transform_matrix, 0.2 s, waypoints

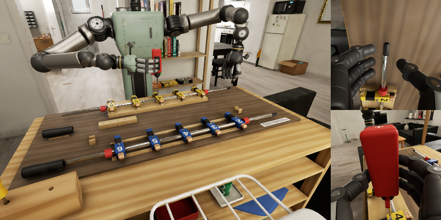R 442 -9 224, 24 97 -9, 97 -24 -2, 35, tips 0 -29 145, 23 24 146, 0 24 146, -23 25 146. L 461 435 109, 0 -8 -100, 100 -2 0, 34, tips 0 27 145, 23 -25 146, 0 -25 147, -23 -25 146. Base. Camera 1250 -247 424, -83 29 -47, 34 94 -2
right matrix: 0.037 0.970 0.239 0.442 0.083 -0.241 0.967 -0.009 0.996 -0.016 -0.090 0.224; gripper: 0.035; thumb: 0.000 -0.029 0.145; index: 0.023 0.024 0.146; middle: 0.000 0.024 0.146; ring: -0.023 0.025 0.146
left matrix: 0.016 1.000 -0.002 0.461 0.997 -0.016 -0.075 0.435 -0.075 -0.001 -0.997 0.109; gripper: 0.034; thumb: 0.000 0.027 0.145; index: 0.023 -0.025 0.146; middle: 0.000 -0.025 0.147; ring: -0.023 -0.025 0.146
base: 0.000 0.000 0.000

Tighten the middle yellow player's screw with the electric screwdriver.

right matrix: 0.046 0.970 0.238 0.443 0.079 -0.241 0.967 -0.009 0.996 -0.026 -0.087 0.220; gripper: 0.020; thumb: 0.000 0.011 0.127; index: 0.023 -0.001 0.136; middle: 0.000 0.000 0.137; ring: -0.023 0.001 0.136
left matrix: 0.016 1.000 -0.002 0.461 0.997 -0.016 -0.076 0.435 -0.076 -0.001 -0.997 0.109; middle: 0.000 -0.026 0.147; ring: -0.023 -0.026 0.146
